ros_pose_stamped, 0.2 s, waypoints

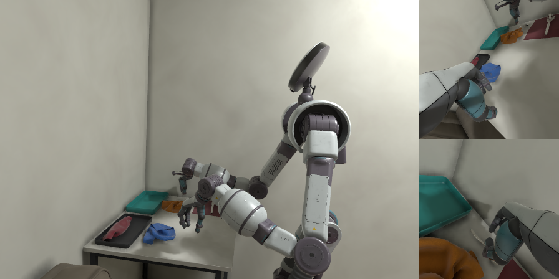R 715 -406 56, -3 -6 -100, 40 -92 5, 7, tips 24 39 133, 26 78 136, 8 54 93. L 513 211 130, 0 0 -100, -83 55 0, 48, tips 21 -24 153, 30 -92 154, 6 -93 154. Base. Camera 266 1400 704, 16 -98 -14, -98 -17 6
right_pose: {position: {x: 0.7152, y: -0.4062, z: 0.0559}, orientation: {x: 0.978, y: 0.204, z: -0.020, w: 0.028}}
right_gripper: {position: 0.0067}
right_thumb: {thumb_x: 0.0245, thumb_y: 0.0390, thumb_z: 0.1334}
right_index: {index_x: 0.0264, index_y: 0.0780, index_z: 0.1355}
right_middle: {middle_x: 0.0083, middle_y: 0.0542, middle_z: 0.0928}
left_pose: {position: {x: 0.5125, y: 0.2111, z: 0.1302}, orientation: {x: -0.474, y: 0.881, z: 0.001, w: 0.002}}
left_gripper: {position: 0.0480}
left_thumb: {thumb_x: 0.0210, thumb_y: -0.0240, thumb_z: 0.1531}
left_index: {index_x: 0.0303, index_y: -0.0922, index_z: 0.1545}
left_middle: {middle_x: 0.0058, middle_y: -0.0926, middle_z: 0.1543}
base: {forward: 0.0000, left: 0.0000, turn_left: 0.000}

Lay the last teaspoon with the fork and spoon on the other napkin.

right_pose: {position: {x: 0.7162, y: -0.4084, z: 0.0517}, orientation: {x: 0.990, y: 0.135, z: -0.013, w: 0.030}}
right_gripper: {position: 0.0070}
right_thumb: {thumb_x: 0.0244, thumb_y: 0.0389, thumb_z: 0.1333}
right_index: {index_x: 0.0262, index_y: 0.0779, index_z: 0.1352}
right_middle: {middle_x: 0.0085, middle_y: 0.0542, middle_z: 0.0933}
left_pose: {position: {x: 0.5127, y: 0.2111, z: 0.1309}, orientation: {x: -0.474, y: 0.881, z: 0.000, w: 0.002}}
left_gripper: {position: 0.0487}
left_thumb: {thumb_x: 0.0211, thumb_y: -0.0237, thumb_z: 0.1531}
left_index: {index_x: 0.0303, index_y: -0.0923, index_z: 0.1544}
left_middle: {middle_x: 0.0058, middle_y: -0.0923, middle_z: 0.1541}
base: {forward: 0.0000, left: -0.0002, turn_left: 0.000}
